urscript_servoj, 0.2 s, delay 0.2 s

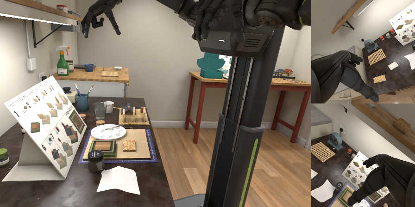R joints 116 22 -110 97 -96 63 -91, 552 -3 474, -11 21 -97, 99 -11 -14, 81, tips 13 -11 103, 20 89 104, 5 90 105, -9 34 55, -18 33 50. L joints -59 81 79 132 79 -77 34, 398 374 486, 0 0 -100, -100 0 0, 81, tips 13 10 103, 18 -89 104, 3 -90 105, -11 -90 102, -24 -88 86. Torso joints 886. Base. Camera 667 704 478, -39 -87 -31, -92 39 7
servoj([2.0236, 0.3887, -1.9242, 1.6947, -1.6732, 1.0941, -1.5923]) # right
rq_move(0) # right
set_thumb([0.013, -0.011, 0.103]) # right
set_index([0.020, 0.089, 0.104]) # right
set_middle([0.005, 0.090, 0.105]) # right
set_ring([-0.009, 0.034, 0.055]) # right
set_little([-0.018, 0.033, 0.050]) # right
servoj([-1.0312, 1.4106, 1.3810, 2.2960, 1.3854, -1.3397, 0.5847]) # left
rq_move(0) # left
set_thumb([0.013, 0.010, 0.103]) # left
set_index([0.018, -0.089, 0.104]) # left
set_middle([0.003, -0.090, 0.105]) # left
set_ring([-0.011, -0.090, 0.102]) # left
set_little([-0.024, -0.088, 0.086]) # left
set_torso([0.886])
set_base([0.000, 0.000, 0.0000])

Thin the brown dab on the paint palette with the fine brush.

servoj([1.9208, 0.4671, -1.9757, 1.7616, -1.3270, 0.7268, -0.9651]) # right
set_thumb([0.013, -0.010, 0.103]) # right
set_index([0.019, 0.089, 0.104]) # right
set_ring([-0.009, 0.034, 0.056]) # right
set_base([0.000, 0.000, -0.0001])
